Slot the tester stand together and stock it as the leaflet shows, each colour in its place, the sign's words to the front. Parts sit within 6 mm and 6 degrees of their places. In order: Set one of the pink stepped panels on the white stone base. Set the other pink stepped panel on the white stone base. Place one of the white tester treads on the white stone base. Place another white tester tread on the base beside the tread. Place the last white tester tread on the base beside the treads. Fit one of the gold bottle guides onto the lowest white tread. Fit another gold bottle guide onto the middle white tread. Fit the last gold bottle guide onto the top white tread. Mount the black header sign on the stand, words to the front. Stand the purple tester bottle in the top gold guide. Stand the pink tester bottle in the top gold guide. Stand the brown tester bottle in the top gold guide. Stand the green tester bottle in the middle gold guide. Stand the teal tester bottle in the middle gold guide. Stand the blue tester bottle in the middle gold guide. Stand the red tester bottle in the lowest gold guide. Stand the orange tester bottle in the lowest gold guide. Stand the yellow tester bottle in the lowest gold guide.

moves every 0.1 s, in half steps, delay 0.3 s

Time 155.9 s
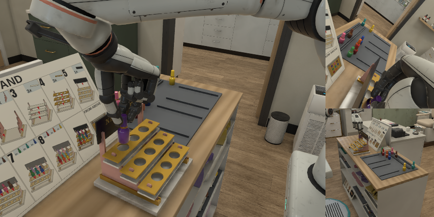C529 R478576378499600500552500585006t521551676i534578678m509580678r486561579l469560572e568511367

hold
R502500500502500498500
R502504502505500497500
R502508500
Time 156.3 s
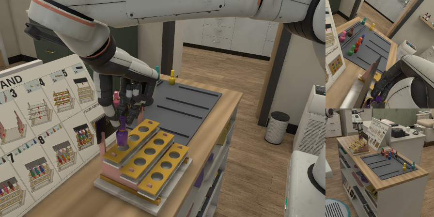C529 R477577378498600500552501585006t521551676i534578678m509580678r486561579l469560572e567512367

R502510500
R504510501
R504510503
R504512503502500500500
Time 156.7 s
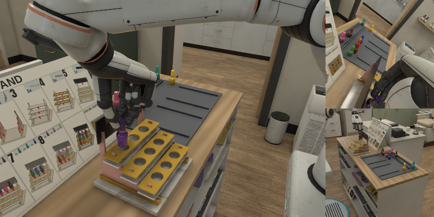C529 R477579378500600502552499585006t521551676i534578678m509580678r486561579l469560572e566513366

R502516500
R502518498
R504516501
R504510503
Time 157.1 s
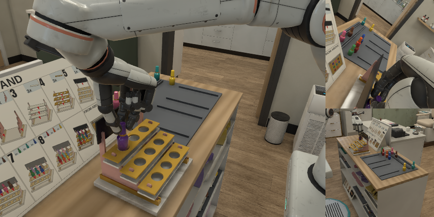C529 R477582379500600502552498585006t521551676i534578678m509580678r486561579l469560572e566513366

hold
hold
Rt501507498i499497499m500496498
Rt500502500i500499500m500499500
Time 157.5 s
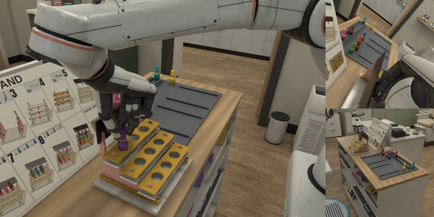C529 R477585379500600503552498585006t521551676i534578678m509580678r486561579l469560572e565514366

Rt500499500i500501500m500501500
Rt500499500i500501500m500502500
R502500500t500498500i500502500m500502500
Ri500502500m500502500
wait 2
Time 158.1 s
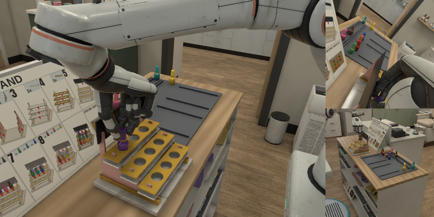C529 R477585379500600503552498585009t521550676i534579678m509581678r486561579l469560572e565514366

R504488501t500498500i500504500m500504500r500499501l500499501
R504460501t500497500i500507500m500505500r500500505l501498505
R505432505r500498505l500498504
R509418516r500497510l501497508
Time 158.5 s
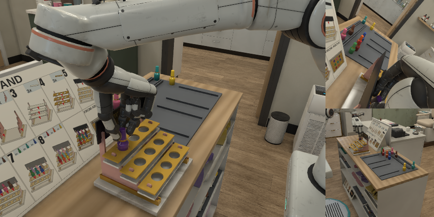C529 R477585379500600503552498585012t521548677i534581678m509583678r486561579l469560572e565514366

R514420530498496500500r500499506l500500505
R525434548498488500500r500500505l500501504
R533452566500480500500r500500503l501500502
R540472580500472500500r500500503l501500502
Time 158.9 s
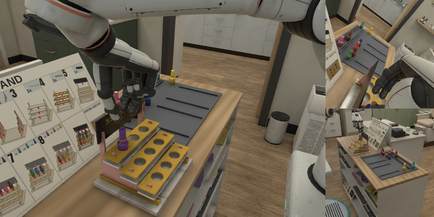C529 R478570381499600502552498586020t521546676i534587678m509588678r486557588l469556579e567512367

R540490590500470500500
R537502598500472500500r500499502l500499502
R526510600502472500500
R511516602502470500500r500499501
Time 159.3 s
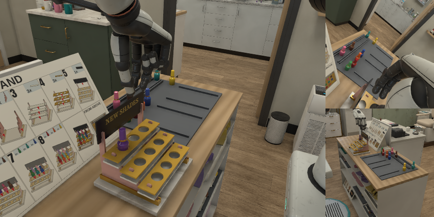C529 R485562396499600501536499593021t521546676i534588678m509588678r486558592l470557582e579503372

R495522601502472502500
R479526598502472502500l501500501
R464528593502472502500
R454530591502474502500
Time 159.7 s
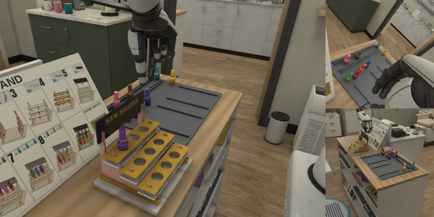C529 R488565418499600500514500599021t521546676i534588678m509588678r486557594l469556584e591496378

R450530590502476502500
R449530585502478502500
R449530585504476503500
R449532585503476505500
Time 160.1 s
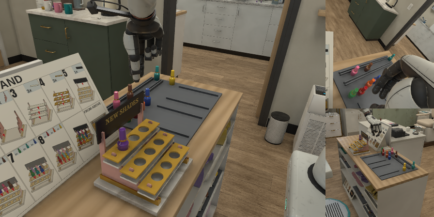C529 R479572438500600499493501600021t521546676i534588678m509588678r486557594l470556585e589497384

R449532585501476504500
R452532582501474504500
R456536574501474504500
R465550560501484504500
